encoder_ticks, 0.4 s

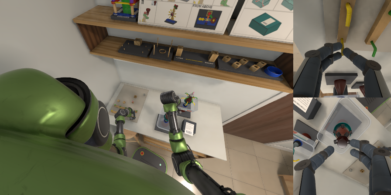R joints -40 15 103 -40 -104 -119, 483 29 323, 0 -1 -100, -80 60 0, 32, tips 0 -25 145, 12 24 147, -12 24 147. L joints 39 -16 89 45 -45 136, 379 339 57, 15 -27 -95, 96 25 8, 1, tips 0 10 145, 12 -8 147, -12 -7 147. Torso joints 786. Base. Camera 95 35 1019, 48 26 -83, 48 -88 0
1590,2221,3225,1588,864,699,32,0,-25,145,12,24,147,-12,24,147,2496,1871,3064,2565,1537,3597,1,0,10,145,12,-8,147,-12,-7,147,786,0,0,2048

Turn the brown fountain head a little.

1590,2215,3219,1590,873,706,33,0,-25,145,12,24,147,-12,24,147,2497,1867,3079,2557,1528,3608,0,0,2,142,12,-2,144,-12,0,144,786,0,0,2048
